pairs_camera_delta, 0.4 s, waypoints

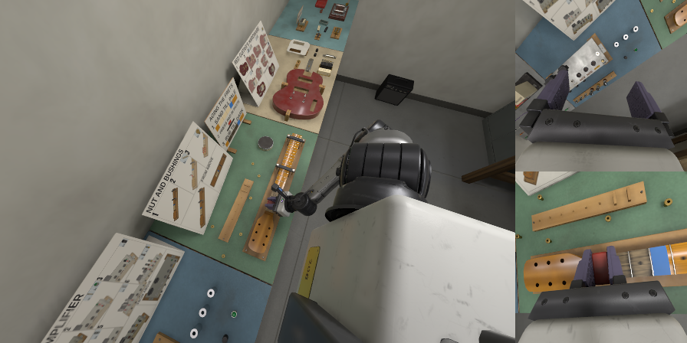R 58 144 812, -69 11 71, 36 -80 47, 21. L -261 476 173, -18 17 97, 93 -29 22, 94. Base. Head -69 66. Camera 889, 0 -42 -91

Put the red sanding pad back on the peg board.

R: position x=-7 y=+17 z=-5 rotation rx=+1.3 ry=+0.4 rz=-0.1 grip=-21 | L: position x=+0 y=+1 z=-1 | base forward=+0 left=+0 turn_left=+0.0 | head pan=+0.1 tilt=+0.0
